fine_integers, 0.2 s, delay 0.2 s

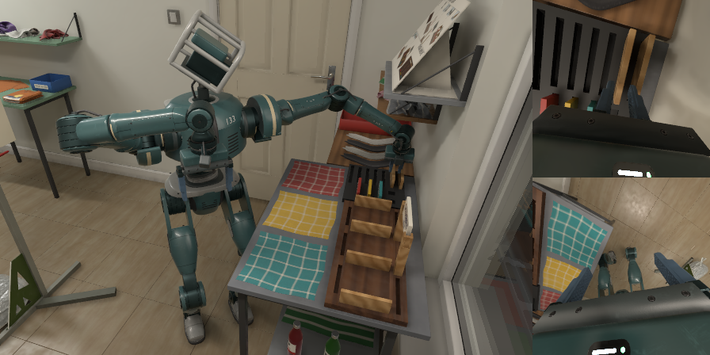R 403 -105 1101, 0 0 -100, 0 -100 0, 110. L 191 778 854, -25 23 -94, 65 76 1, 25. Base. Camera 1184 -295 1629, -77 36 -52, 41 91 2
40280,-10538,110114,-31413,1,0,11000,19060,77765,85360,-9715,-26481,-1864,2518,0,0,0

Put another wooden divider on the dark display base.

40277,-10532,110115,-31414,-1,-1,11000,17691,79093,83453,-9717,-26478,-1865,2518,5,-4,-2
